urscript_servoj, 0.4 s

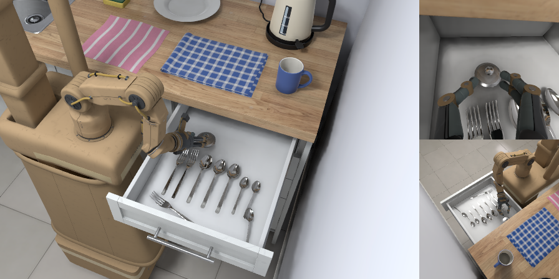R joints 5 58 129 91 67 -130, 337 158 55, 28 77 -57, 96 -20 20, 34, tips 0 -25 122, 10 24 123, -10 23 123. Torso joints 424. Camera 647 -599 1081, -21 58 -79, 93 36 2
servoj([0.0834, 1.0196, 2.2450, 1.5952, 1.1692, -2.2757])
rq_move(173)
set_thumb([0.000, -0.025, 0.122])
set_index([0.010, 0.024, 0.123])
set_middle([-0.010, 0.023, 0.123])
set_torso([0.424])

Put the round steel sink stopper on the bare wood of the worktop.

servoj([-0.0503, 1.1185, 2.1401, 1.7169, 1.1848, -2.2681])
rq_move(187)
set_thumb([0.000, -0.021, 0.122])
set_index([0.010, 0.021, 0.123])
set_middle([-0.010, 0.020, 0.123])
